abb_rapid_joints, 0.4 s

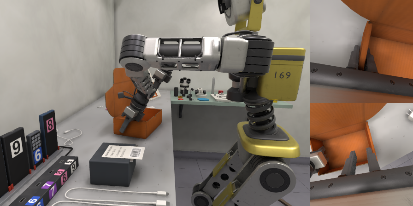R joints 85 48 -83 131 60 -96 85, 418 -168 183, 48 -10 -87, -10 -99 5, 25. L joints 92 9 -120 93 57 -63 95, 498 17 33, 49 4 -87, -5 -100 -8, 12. Torso joints 385. Base. Camera 140 786 354, 26 -94 -23, -96 -28 2
T_ROB_R: MoveAbsJ [85.1,48.2,-83.5,131.3,59.9,-95.8,85.3], vmax, fine, tool0;
T_ROB_R: g_MoveTo 25.1;
T_ROB_L: MoveAbsJ [92.1,9.4,-120.5,93.3,57.1,-63.0,95.4], vmax, fine, tool0;
T_ROB_L: g_MoveTo 12.0;
Set_torso [385.2];
Set_base [0.0,0.0,0.0];

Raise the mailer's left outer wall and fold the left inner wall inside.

T_ROB_R: MoveAbsJ [85.1,48.2,-83.5,131.3,59.9,-95.7,85.2], vmax, fine, tool0;
T_ROB_L: MoveAbsJ [92.2,9.2,-120.5,92.9,57.6,-63.3,94.8], vmax, fine, tool0;
T_ROB_L: g_MoveTo 9.0;
Set_base [0.1,0.0,0.0];
